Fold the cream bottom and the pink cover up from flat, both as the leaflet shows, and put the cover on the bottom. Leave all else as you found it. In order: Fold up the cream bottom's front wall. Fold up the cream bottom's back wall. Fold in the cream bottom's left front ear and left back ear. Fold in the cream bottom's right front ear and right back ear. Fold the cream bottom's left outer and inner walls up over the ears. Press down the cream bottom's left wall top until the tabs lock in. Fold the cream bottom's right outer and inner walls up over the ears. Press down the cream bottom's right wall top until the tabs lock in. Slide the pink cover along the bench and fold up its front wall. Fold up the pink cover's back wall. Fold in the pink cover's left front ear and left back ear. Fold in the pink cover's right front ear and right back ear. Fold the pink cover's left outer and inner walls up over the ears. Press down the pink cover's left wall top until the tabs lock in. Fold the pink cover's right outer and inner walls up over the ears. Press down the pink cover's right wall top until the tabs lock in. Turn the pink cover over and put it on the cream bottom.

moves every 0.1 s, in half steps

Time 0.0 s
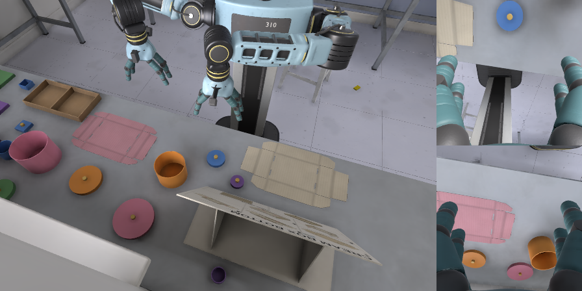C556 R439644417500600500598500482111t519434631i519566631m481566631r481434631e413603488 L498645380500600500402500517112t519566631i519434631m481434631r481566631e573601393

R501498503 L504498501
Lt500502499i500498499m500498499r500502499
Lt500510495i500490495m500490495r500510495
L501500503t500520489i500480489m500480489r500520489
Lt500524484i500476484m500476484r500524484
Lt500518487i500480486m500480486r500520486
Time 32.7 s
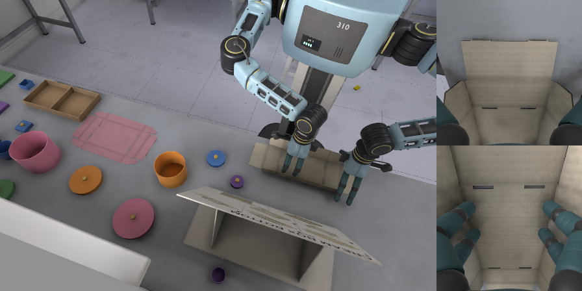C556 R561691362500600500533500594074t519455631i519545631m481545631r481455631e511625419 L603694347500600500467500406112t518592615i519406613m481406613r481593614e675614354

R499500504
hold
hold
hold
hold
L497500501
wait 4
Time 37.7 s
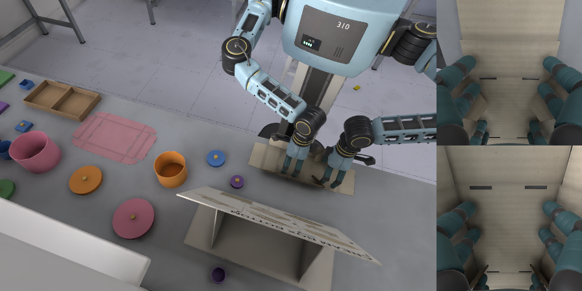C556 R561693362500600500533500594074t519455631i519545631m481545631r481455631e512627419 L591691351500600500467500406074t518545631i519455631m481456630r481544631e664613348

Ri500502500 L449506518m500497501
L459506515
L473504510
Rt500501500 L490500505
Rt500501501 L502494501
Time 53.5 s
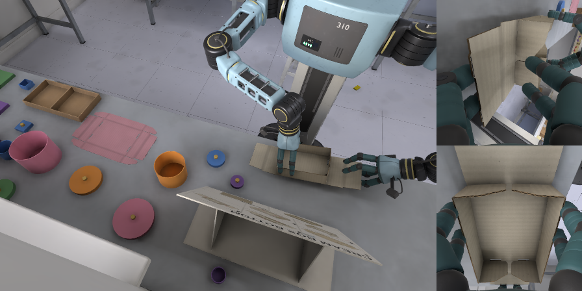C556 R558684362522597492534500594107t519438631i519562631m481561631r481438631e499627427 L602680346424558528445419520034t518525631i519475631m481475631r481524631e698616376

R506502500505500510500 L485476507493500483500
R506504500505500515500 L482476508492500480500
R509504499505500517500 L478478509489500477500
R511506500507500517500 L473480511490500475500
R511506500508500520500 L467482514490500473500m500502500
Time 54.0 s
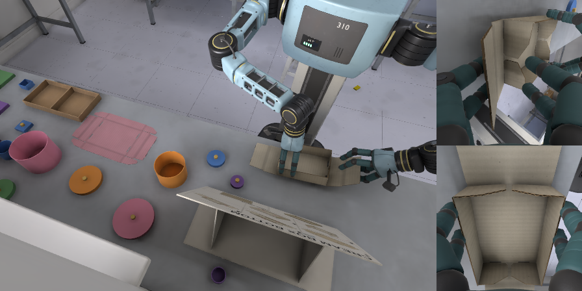C556 R559684362513599495534500594107t519438631i519562631m481562631r481438631e503626424 L599676348432569525435428524035t518525631i519474631m481474631r481524631e697615375

R511506500508498520500t500513503i500478504m500476504 L463484514490500473500i500502500
R509506499508500520500 L458486517490500475500
R506506500505500517500 L451486519491500478500m500502500
R504504501504500512500 L448486522493500483500m500502500
R501504503 L446486521i500502499
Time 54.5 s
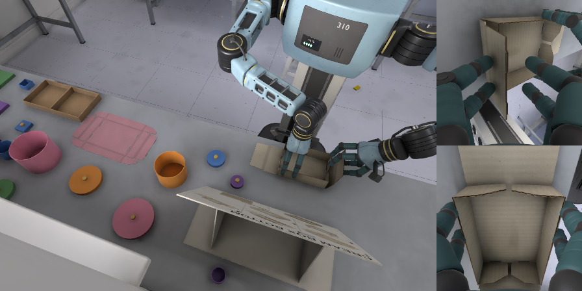C556 R561685361501600499534501594107t519438631i519562631m481561631r481438631e509624419 L591674350445581520424441528035t518525631i519474631m481475631r481524631e691614367

R501502503 L450488521
L462492516
L480494510
L506496500
L531496492i500501500m500502499
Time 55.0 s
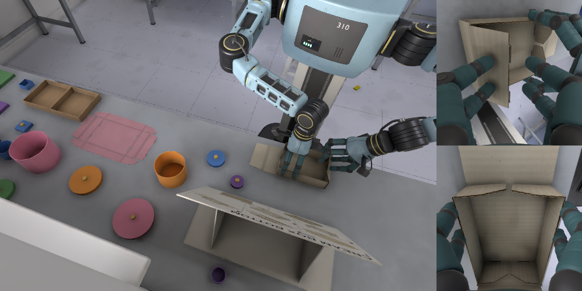C556 R561685361500600500534500594107t519438631i519562631m481561631r481438631e510623419 L585673352446582520423443528034t518525631i519475631m481475631r481524631e687613362

L557496482
L569496478
L559496483i500499500m500499500
hold
hold
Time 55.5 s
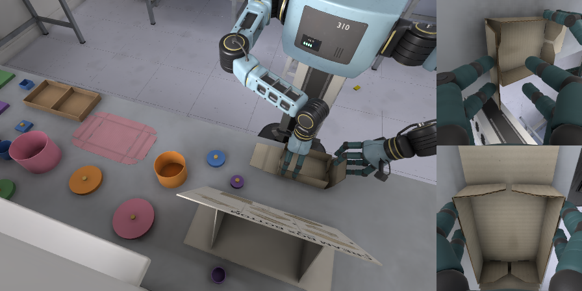C556 R561686362500600500534500594107t519438631i519562631m481561631r481438631e510624419 L595672349446582520423442528034t518525631i519475631m481476631r481524631e694614370

hold
hold
L499500502
hold
hold
Rt500512503i500479504m500475504 L499500502
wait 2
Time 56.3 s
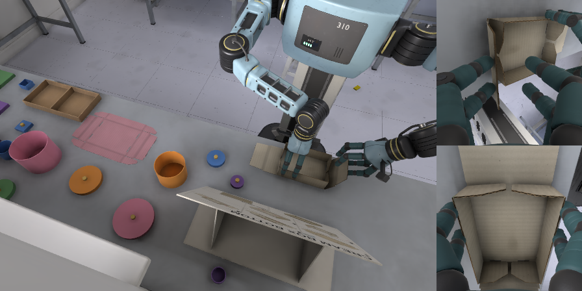C556 R561686362500600500534500594107t519438631i519561631m481561631r481438631e510624419 L596672349446582520423443528034t518525631i519475631m481475631r481524631e694614370

L517500495t500498499i500503499m500503499r500496499
L534500489t500490497i500514496m500515496r500485496
L557500482t500497499i500504499m500505499r500495499
L574500477t500489497i500516495m500516495r500484495
L583500474t500500501i500501501m500501501r500499501
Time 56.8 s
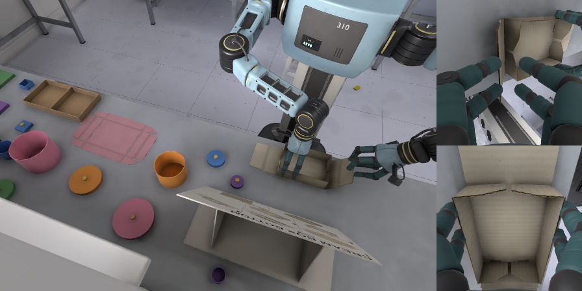C556 R561686362500600500534500594107t519438631i519561631m481561631r481438631e510624419 L605672345446582520423443528013t518516629i519486628m481487628r481512628e697614374

L586506473t500503502i500495502m500494502r500507502e529510551
L569528478e520510535
L550550486i500494502e508512518
L526564492m500497501e500506500
L511562498
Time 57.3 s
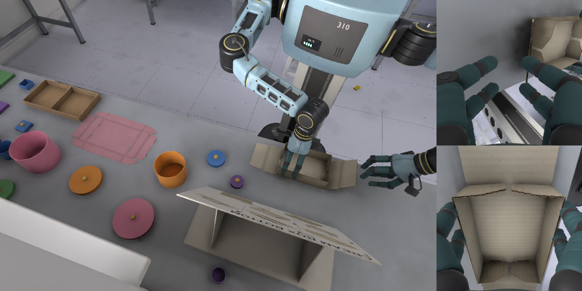C556 R561686362500600500534500594107t519438631i519561631m481561631r481438631e510623419 L616680341446582520423442528026t518521631i519479631m481479631r481521631e701616381

L501544503
L494522506
L477498511
L458480517
L443470522
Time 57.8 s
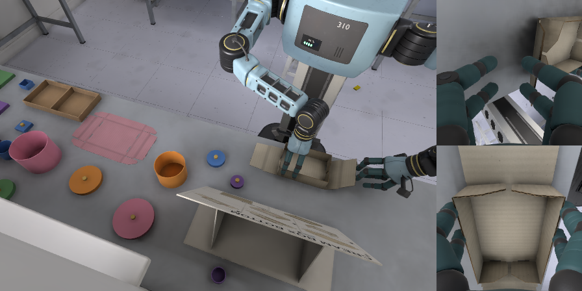C556 R561686362500600500534500594107t519438631i519561631m481561631r481438631e510623419 L612682343446582520423443528026t518521631i519479631m481478631r481521631e700616378

L436468526
L429484528
L426506529
L433514527
L445514523
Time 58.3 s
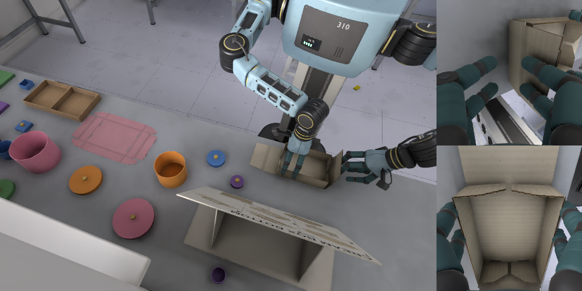C556 R561686362500600500534500594107t519438631i519561631m481561631r481438631e510623419 L600681347447582520423443528026t518521631i519479631m481478631r481521631e695615371

L460508518
L469506515
L474506512
L477510511498500499500
L480512510496500488500t500502501r500502501
